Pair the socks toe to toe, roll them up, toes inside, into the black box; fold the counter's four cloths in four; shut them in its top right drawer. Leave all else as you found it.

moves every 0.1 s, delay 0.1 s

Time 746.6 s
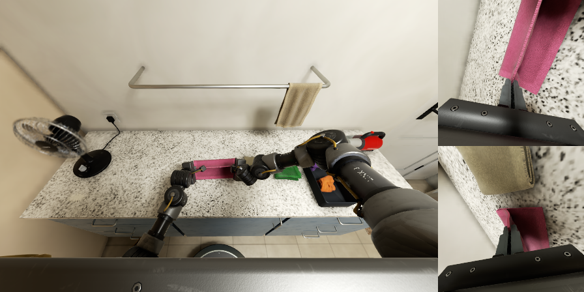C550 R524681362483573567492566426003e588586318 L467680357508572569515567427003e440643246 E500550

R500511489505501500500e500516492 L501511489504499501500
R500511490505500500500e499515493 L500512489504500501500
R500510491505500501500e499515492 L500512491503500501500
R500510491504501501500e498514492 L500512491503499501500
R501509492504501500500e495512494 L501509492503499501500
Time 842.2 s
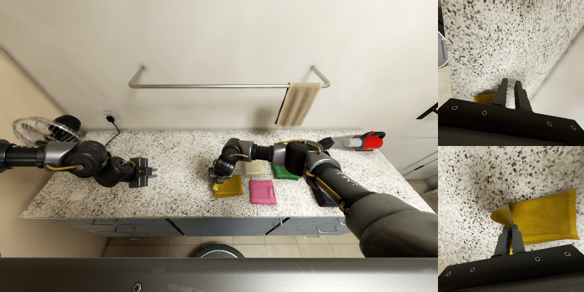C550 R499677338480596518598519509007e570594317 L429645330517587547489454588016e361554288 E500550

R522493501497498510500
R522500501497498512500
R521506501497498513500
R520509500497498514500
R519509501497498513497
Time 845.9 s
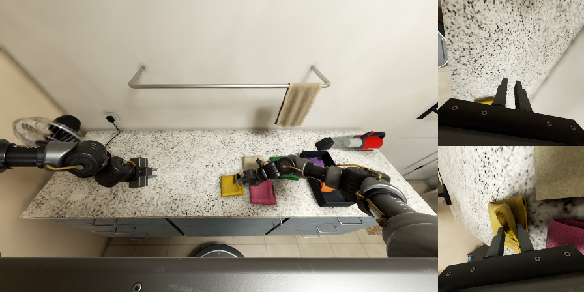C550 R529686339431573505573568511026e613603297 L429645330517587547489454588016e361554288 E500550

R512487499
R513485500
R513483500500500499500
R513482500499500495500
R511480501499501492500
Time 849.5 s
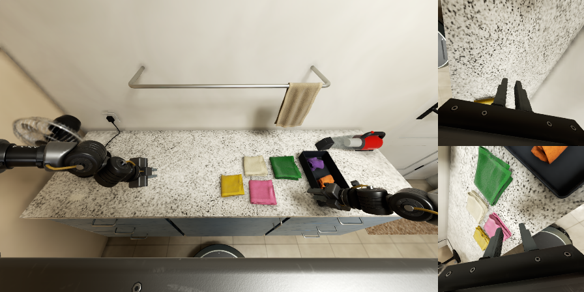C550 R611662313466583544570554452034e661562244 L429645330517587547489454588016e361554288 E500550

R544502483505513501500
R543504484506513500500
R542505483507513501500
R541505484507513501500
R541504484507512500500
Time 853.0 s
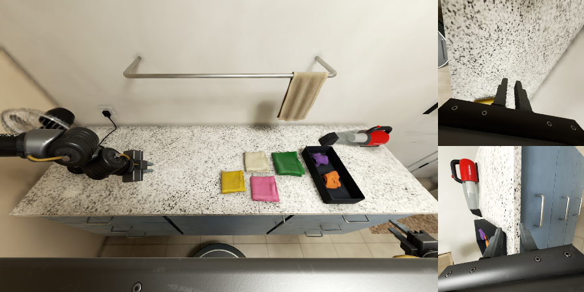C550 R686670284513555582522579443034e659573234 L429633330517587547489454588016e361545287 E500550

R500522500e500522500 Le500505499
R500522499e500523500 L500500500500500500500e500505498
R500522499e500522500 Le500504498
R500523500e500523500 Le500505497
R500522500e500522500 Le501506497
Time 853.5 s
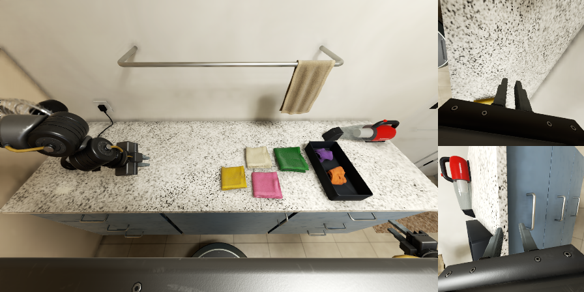C550 R686671284513555582522579443034e659574234 L429621330517586547489454588016e361537286 E500550

R500521500e500522500 Le501506496
R500521500e500521500 Le501506496
R500521500e500521500 Le501506495
R500519500e501519500 L500500500e501507495
R500517500e501517500 Le500507495
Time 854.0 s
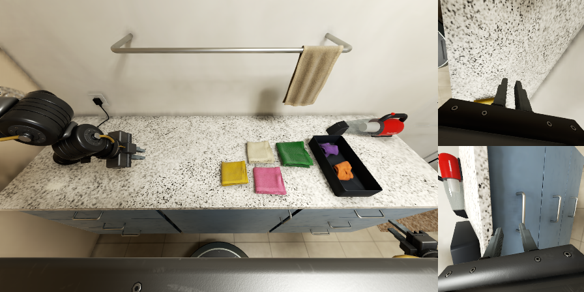C550 R686671284514555582522579443034e659574234 L429609330517586547489454588016e361528284 E500550

R500516500e501516500 Le500506495
R500515500e500515500 Le500505496
R500513500e500513500 L500501500e500505496
R500511500e500511500 Le500504497
R499509500e500509500
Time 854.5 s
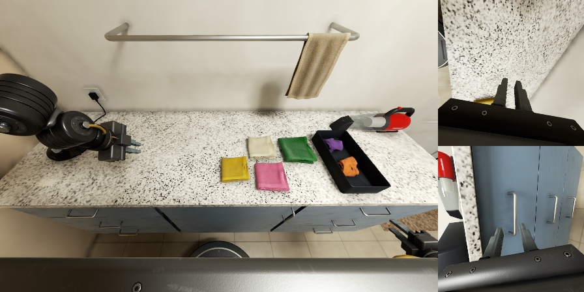C550 R686669284514555582522579443034e660573234 L429600330517587547489454588016e361522282 E500550

R500506500
R500504500e500505500 L500501500e500502499
hold
hold
R500500500
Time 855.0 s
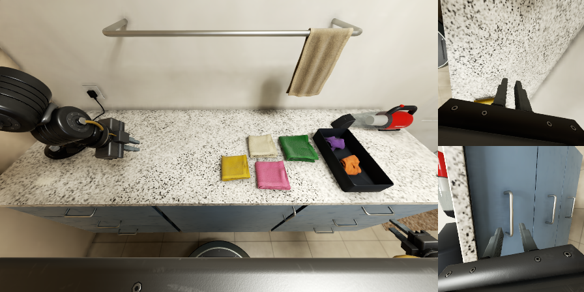C550 R686669284513555582522579443034e660573234 L429598330517587547489454588016e361521281 E500550

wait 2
E498500
E484501
E457502
E423503
E394504
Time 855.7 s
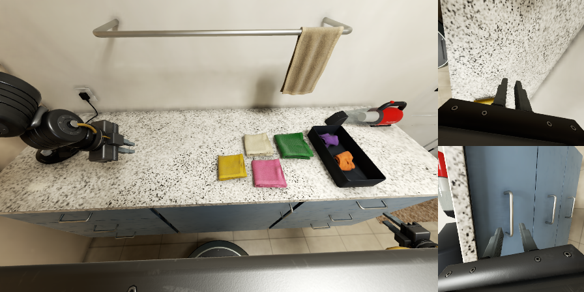C550 R682669296508555583526579445034e659573244 L423598326514587548483454587016e358521272 E496550

E376505
E374505
E389505
E419504
hold
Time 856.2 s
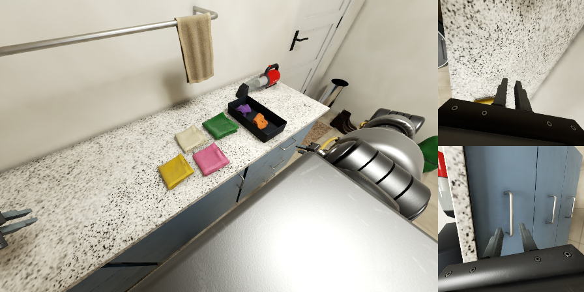C552 R610669387459555573553579470034e621573332 L381597262484587547436454562016e359520181 E461552

hold
hold
hold
hold
hold
hold
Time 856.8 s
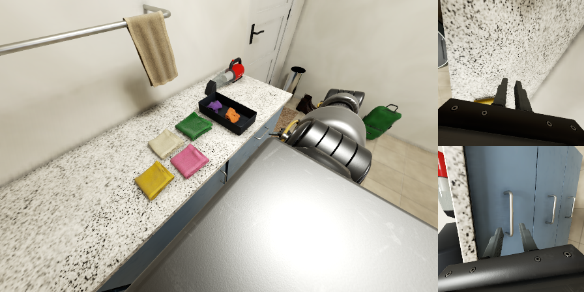C552 R583669402448555565557579478034e603573349 L377597242477587544427454551016e369520159 E452552

R496504504
R491509508
R487513511
R487514512
R487514513
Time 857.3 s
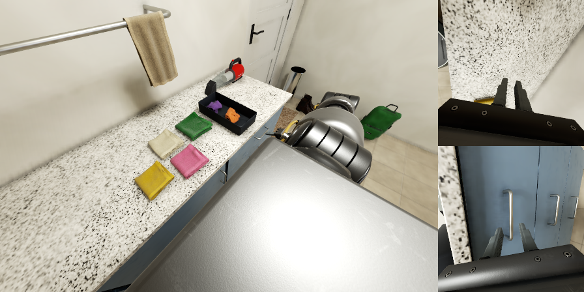C552 R579674406448555565557579478034e601577349 L377597242477587544427454551016e369520159 E452552

R487513514
R488512514
R491510511
R494506507
hold
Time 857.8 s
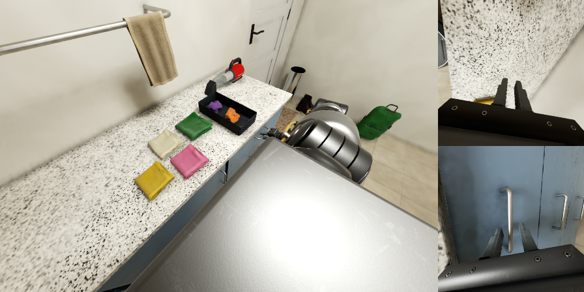C552 R573679412448555565557579478034e597583349 L377597242477587544427454551016e369520159 E452552

hold
hold
hold
R500500500500500500466
hold
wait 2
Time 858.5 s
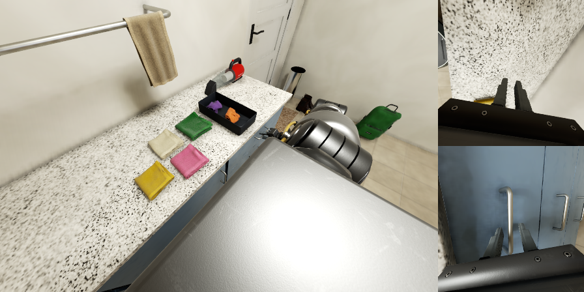C552 R573679412448555565557579478026e597584349 L377597242477587544427454551016e369520159 E452552

hold
R501501499
hold
hold
R503501497
R505501496
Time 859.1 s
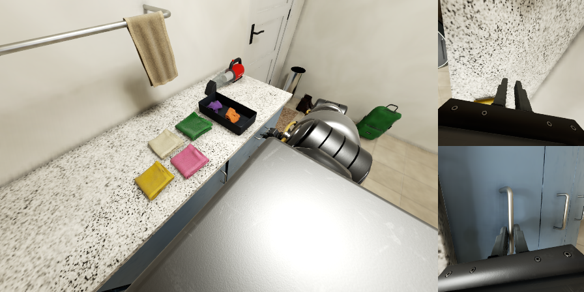C552 R573679413448555565556580477014e597584350 L377597242477587544427454551016e369520159 E452552

R507501494
R507501494
R508501493
R508501493
R507501494
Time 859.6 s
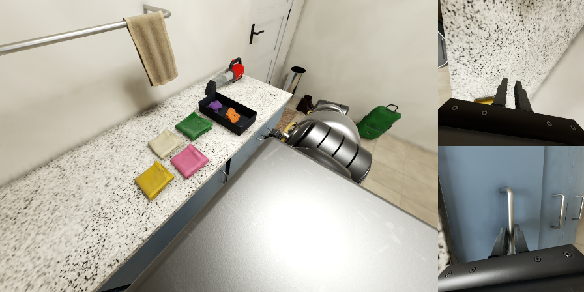C552 R576679410448555565556580477014e598584349 L377597242477587544427454551016e369520159 E452552

R505501495
R504501497
hold
hold
hold
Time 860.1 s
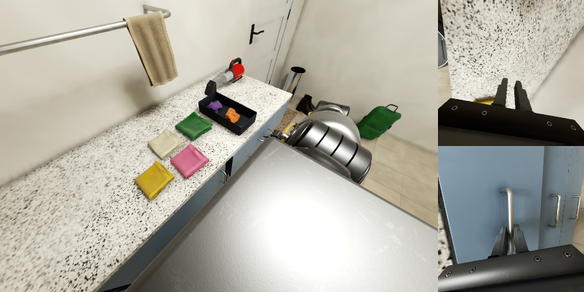C552 R578679408448555565556580477014e599584348 L377597242477587544427454551016e369520159 E452552

R507501494499501500500
R513501489498502501500
R517501485498503502500
R518501485497504502500
R518501485497504503500
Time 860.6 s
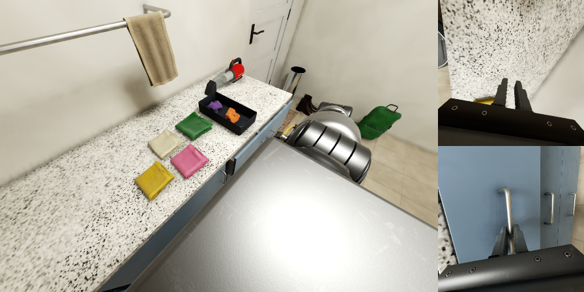C552 R583679404449555566552581472012e600584346 L377597242477587544427454551016e369520159 E452552

R519501484497504503500
R521501482497504503500
R522501481497504503500
R523501480498504501500
R524501480
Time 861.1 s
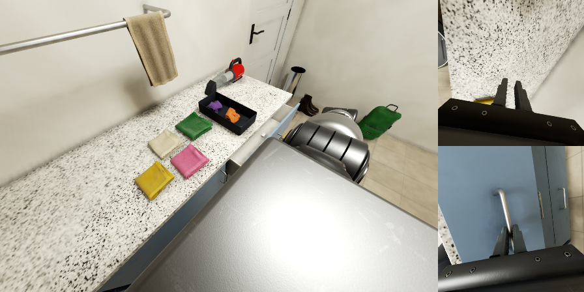C552 R593679395450556566543582463010e604585342 L377597242477587544427454551016e369520159 E452552

R524501480499502499500
R525501479499502498500
R525501479500503498500
R525501479
R524501480500502499500e512503482
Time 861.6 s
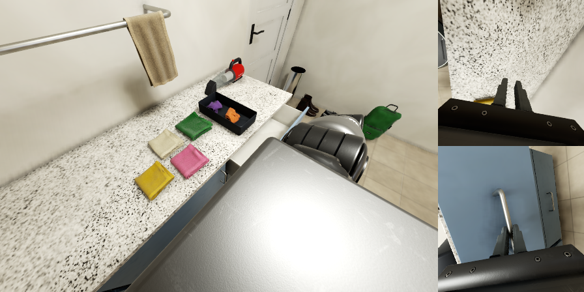C552 R605679384453557567544581462010e608587336 L377597242477587544427454551016e369520159 E452552

R523501481500502498500e513501481
R522501482e512501482
R521501483500502499500e510502482
R520501484500502499500e509502483
R518501485500502498500e508501485
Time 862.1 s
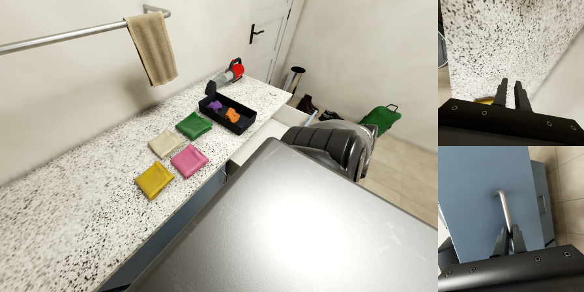C552 R616679375455558568545581461010e615589327 L377597242477587544427454551016e369520159 E452552

R517501486e508501485
R516501487500502499500e508501484
R511501492
hold
hold
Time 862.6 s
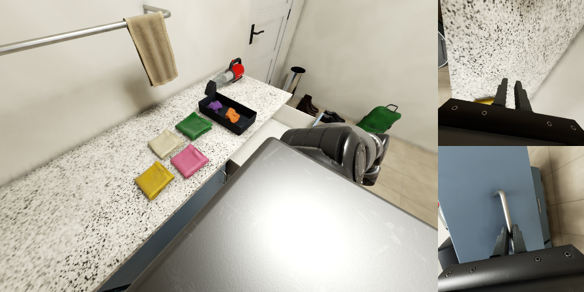C552 R622679370457558569545580461010e618590319 L377597242477587544427454551016e369520159 E452552

hold
R506501496500502499500
R511501492499503498500
R516501488499503497500
R517501486499503496500
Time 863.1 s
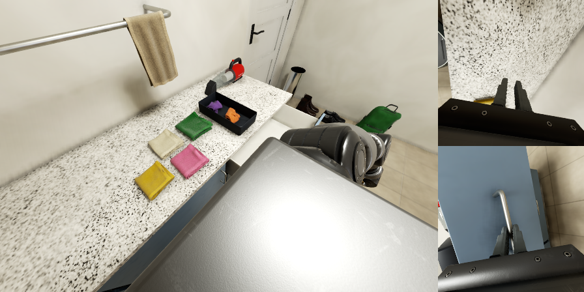C552 R625679367459559569546579460010e619590318 L377597242477587544427454551016e369520159 E452552

R518501485500503496500
R518501486500503497500
R516501487499503497500
R513501490499503497500
R508501494
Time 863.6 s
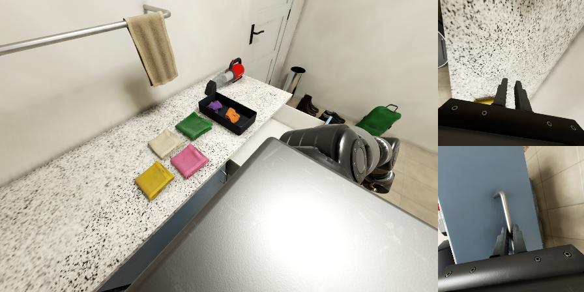C552 R633679361465562570549576457010e621589314 L377597242477587544427454551016e369520159 E452552

R504501498
hold
hold
R506501497500502499500
R510501493500502498500
R514501490500503497500
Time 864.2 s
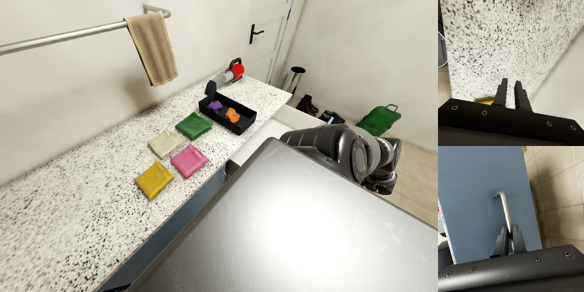C552 R635679359466563570550575457010e622589313 L377597242477587544427454551016e369520159 E452552

R515502489500503496500
R516502488499503496500
R516502488499503496500
R514502489
R512501491500502497500
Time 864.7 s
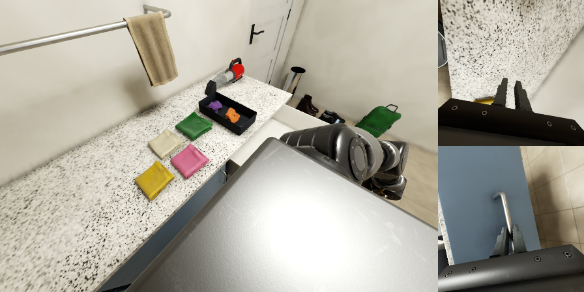C552 R641679353472565571552572455010e624589309 L377597242477587544427454551016e369520159 E452552

R508501495500502498500
hold
hold
hold
R501501500500501500524
hold
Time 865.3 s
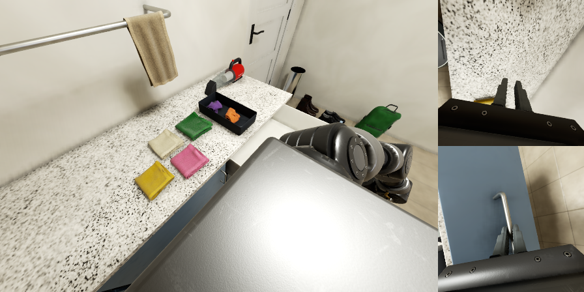C552 R644679351474566571553571454010e624589307 L377597242477587544427454551016e369520159 E452552

hold
hold
R500500501
hold
hold
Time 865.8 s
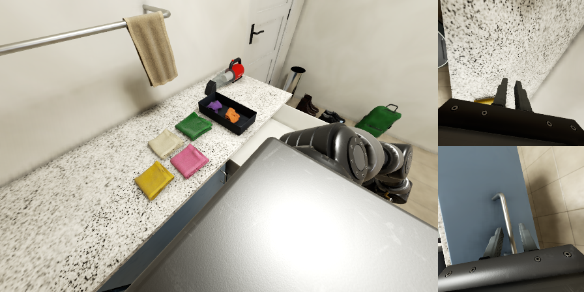C552 R645680351475566571553571453034e624589307 L377597242477587544427454551016e369520159 E452552

hold
R502493493
R505486486
R506484487497501498500
R504484493494501496500
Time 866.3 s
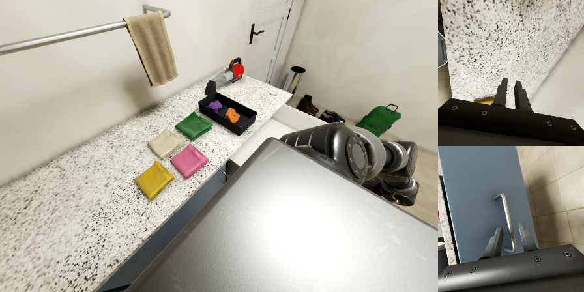C552 R646676347476566571553570453034e625586307 L377597242477587544427454551016e369520159 E452552

R504483500491501495500
R504484502489501495500
R504483503488501494500
R504479503489501493500
R503474503492499490500
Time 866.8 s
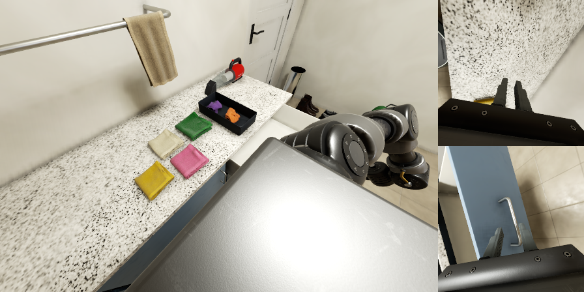C552 R648666347486581557559553439034e622567328 L377597242476587544427454551016e368520159 E452552

R500469503494497487500
R501464504495496485500
R500464505496496485500
R498464505497495485500
R492468505496493486500e476471525 Le500500499
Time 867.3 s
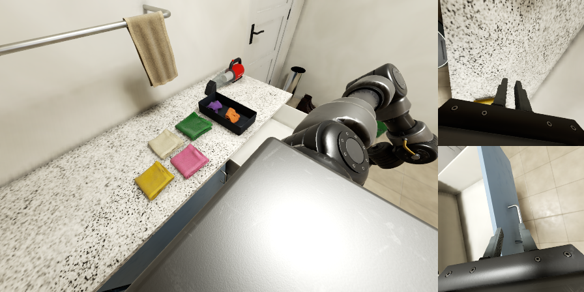C552 R649649349503586550573533439034e613554344 L377597242476587544427454551016e369520159 E452552

R480477505495489489500e479470520
R468482505495486490500e479465517
R463486503495484492500e478469516
R462490503494484493500e479473513
R464490503494485494500e478475513
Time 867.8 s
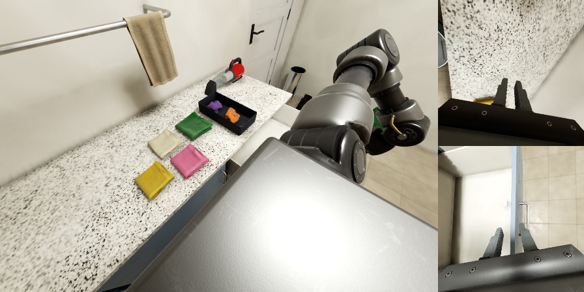C552 R635639351509589545589513456034e601539354 L377597242477587544427454551016e369520159 E452552

R464491504495485494500
R465492503495485494500
R466492503495486494500
R468491503495487494500
R470491503495488494500
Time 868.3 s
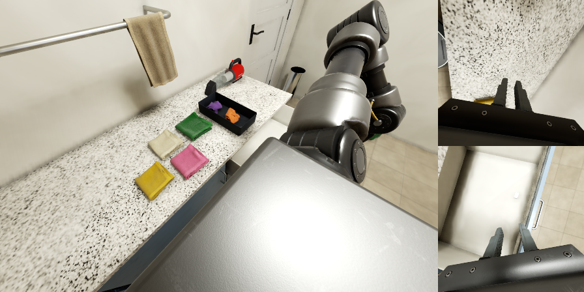C552 R617635353510592539598498480034e589527360 L377598242477587544427454551016e368520159 E452552

R472492502495488495500
R473493502496489496500
R474493502496490496500
R476493502496490496500
R477493502496490495500
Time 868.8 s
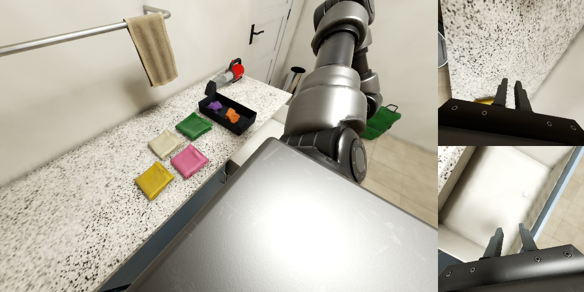C552 R602631354511593534599488501034e576518364 L377598242476587544427454551016e368520159 E452552

R478494502497491496500
R486497501498495498500
R496499500499498499500
hold
hold
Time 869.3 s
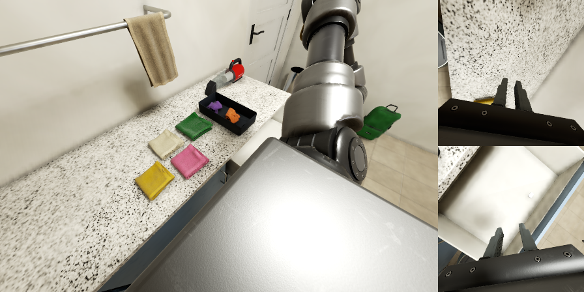C552 R595628354512594532598483513034e567514365 L377598242477587544427454551016e369520159 E452552

L500499500
R500495500e501493498 L499495500e501496498
R500486500e501485498 L500487500e501489498
R500479499e499478499 L500479499e501481499
R500475499e498475499 L501474499e501477499
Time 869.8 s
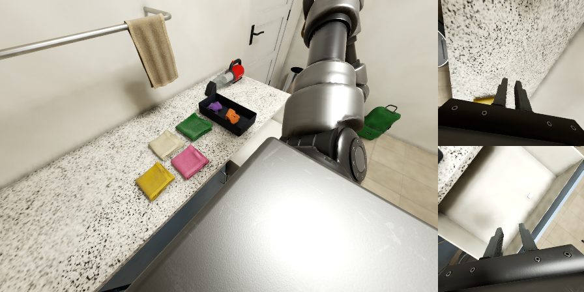C552 R595627354512594532598483513034e567513364 L377596242477587544427454551016e369521158 E452552

R500477500e499477500 L500477500e500479499
R500480500e500480500 L500480500e500480500
R500483500e501483501 L500484500e499481501
R500490500e503489502 L500490500e498487501
Le499494502
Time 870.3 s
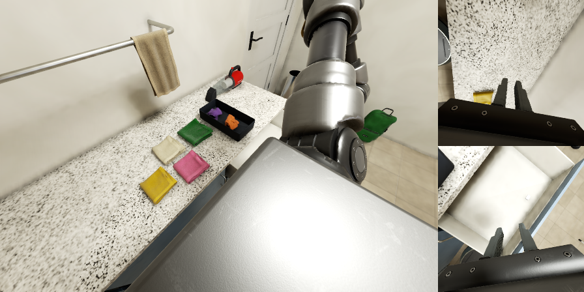C552 R595627354512594532598483513034e567512364 L377596242477587544427454551016e369520158 E452552

hold
hold
hold
hold
Re506493495
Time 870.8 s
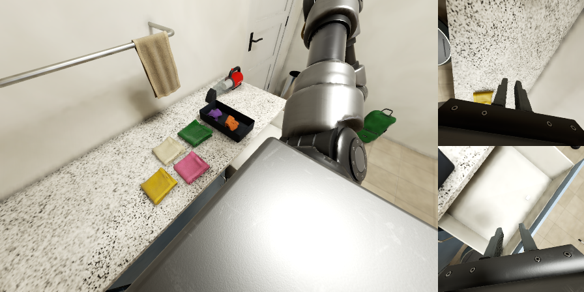C552 R595628354512594532598483513034e567513365 L377597242477587544427454551016e369520159 E452552

Re515485488
Re521482484
Re522482483
Re522484482
Re522486481
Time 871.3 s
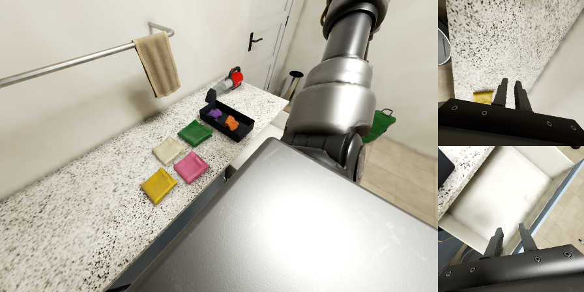C552 R595628354512594532598483513034e575506359 L377597242477587544427454551016e369520159 E452552

Re523488480
Re524489480
Re524492480
Re524494479
Re524496479
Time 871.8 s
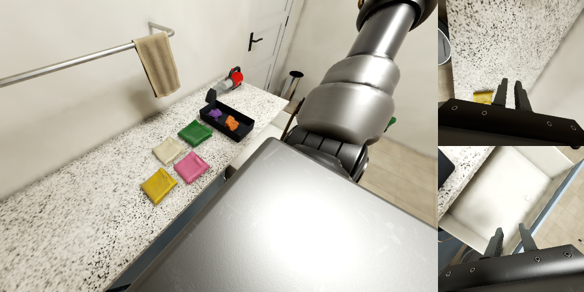C552 R595628354512594532598483513034e588500348 L377597242477587544427454551016e369520159 E452552

Re524498479
Re524500479
Re524502478
Re524504478
Re523506478
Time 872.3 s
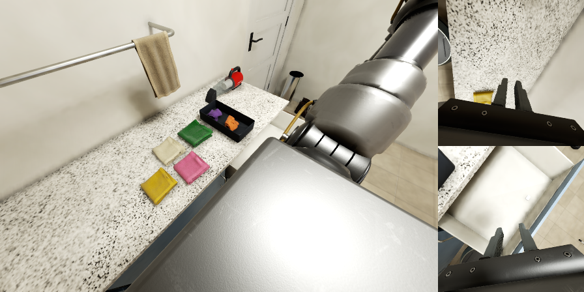C552 R595628354512594532598483513034e601500337 L377597242477587544427454551016e369520159 E452552

Re522508479
Re522510480
Re522512480
Re521514480
Re520516480
